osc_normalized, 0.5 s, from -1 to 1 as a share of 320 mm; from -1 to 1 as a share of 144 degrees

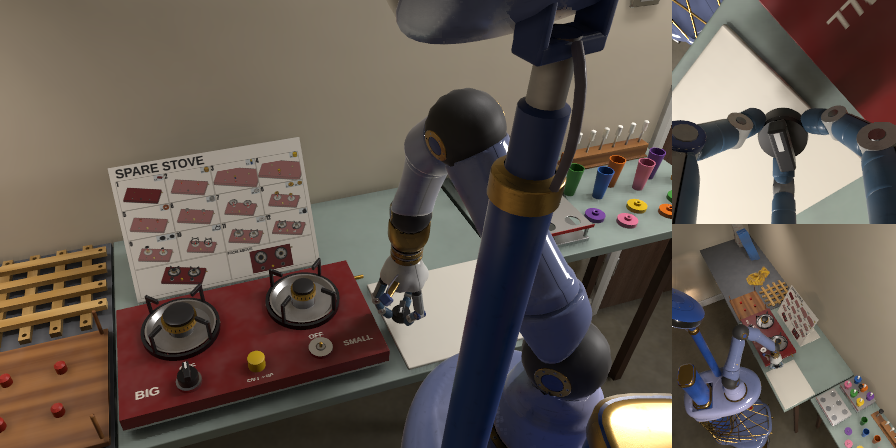R 361 186 72, -1 1 -100, 83 56 0, 32, tips 0 -24 147, 20 12 146, -22 12 146. Base. Camera -447 292 948, 78 2 -63, 2 -100 -1

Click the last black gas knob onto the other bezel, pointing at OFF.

[-0.089, 0.166, 0.112, -0.003, 0.002, -0.349, 0.76, 0.000, 0.007, -0.002, -0.008, -0.005, -0.005, 0.009, -0.003, -0.003, 0.000, 0.000, 0.000]
